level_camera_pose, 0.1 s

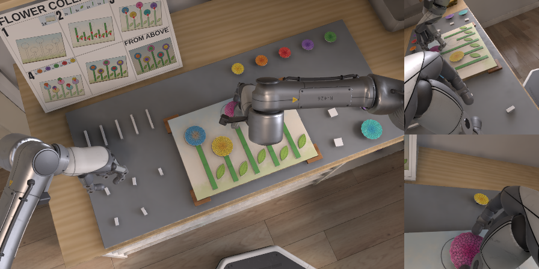R 86 1034 417, -28 96 4, 17 0 99, 30, tips 14 17 124, 17 77 124, 7 48 71, -11 45 63. L -220 941 187, 12 96 -26, -91 0 -41, 9, tips 17 -33 122, 18 -69 124, 7 -47 80, -11 -43 71. Base. Camera 1089, 0 95 31, 100 0 0
R521758354472596504517500599030t500500500i500500500m500500500r500500500 L445735297512596474409500459009t500500500i500500500m500500500r500500500 B500500500

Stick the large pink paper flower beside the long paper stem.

R519762355472596507522500598014t500504500i501496498 Lt500499500m500499500
